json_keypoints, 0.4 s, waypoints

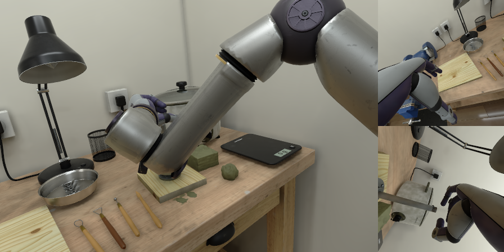R 635 -77 1078, 39 -90 -18, 91 34 24, 13, tips 17 27 114, 25 76 115, 6 36 99, -11 31 88. L 352 324 1143, 0 0 -100, -93 -37 0, 106, tips 17 12 136, 28 -115 137, 5 -116 138, -18 -116 134. Camera 58 182 1229, 83 -47 -30, -51 -85 -10
{"right": {"points": [588.7, 31.6, 1099.3, 620.1, -82.6, 1073.6, 650.2, -71.2, 1081.4], "thumb": [17.5, 26.7, 113.5], "index": [25.4, 76.2, 114.6], "middle": [5.5, 36.4, 98.9], "ring": [-10.9, 30.7, 88.5]}, "left": {"points": [352.3, 324.6, 1262.7, 293.9, 300.7, 1142.9, 410.4, 347.7, 1142.6], "thumb": [16.6, 12.1, 135.8], "index": [28.4, -114.9, 137.3], "middle": [5.5, -115.6, 137.8], "ring": [-17.6, -116.0, 133.8]}}

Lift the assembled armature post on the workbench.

{"right": {"points": [589.4, 30.8, 1089.3, 623.3, -82.4, 1064.1, 648.1, -73.1, 1070.6], "thumb": [17.5, 31.7, 112.5], "index": [25.4, 71.1, 113.6], "middle": [5.5, 36.3, 98.9], "ring": [-10.9, 30.8, 88.5]}, "left": {"points": [352.4, 324.6, 1262.7, 294.0, 300.7, 1142.9, 410.4, 347.7, 1142.6]}}
